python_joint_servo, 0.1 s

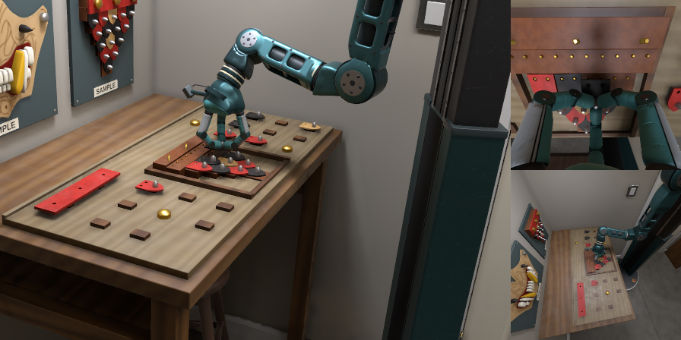R joints 30 -2 104 36 -86 115, 381 -102 54, -1 0 -100, -79 -61 1, 7, tips 0 -12 135, 10 6 135, -10 6 136. Torso joints 811. Base. Camera 329 1295 601, -2 -92 -39, -100 -1 7
arm.servo_j([0.532, -0.036, 1.823, 0.635, -1.504, 2.005])
arm.gripper.move(0.007)
arm.move_thumb(0.000, -0.012, 0.135)
arm.move_index(0.010, 0.006, 0.135)
arm.move_middle(-0.010, 0.006, 0.136)
torso.move(0.811)
base.move(0.000, 0.000, 0.000)

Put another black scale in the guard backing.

arm.servo_j([0.531, -0.039, 1.790, 0.643, -1.471, 1.983])
arm.gripper.move(0.000)
arm.move_thumb(0.000, -0.006, 0.131)
arm.move_index(0.002, 0.001, 0.129)
arm.move_middle(-0.001, 0.000, 0.129)
base.move(0.000, 0.000, 0.001)
